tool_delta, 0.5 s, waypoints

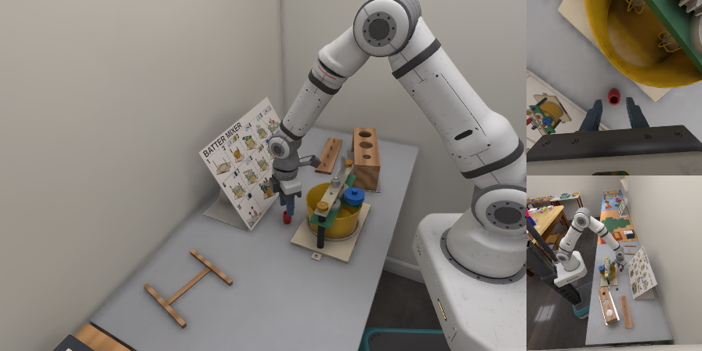R 26 677 743, 0 100 -1, 33 0 -94, 41. Base. Camera 741, -4 60 80, 100 7 0

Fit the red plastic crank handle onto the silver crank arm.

R500499537500500500460 B500500500
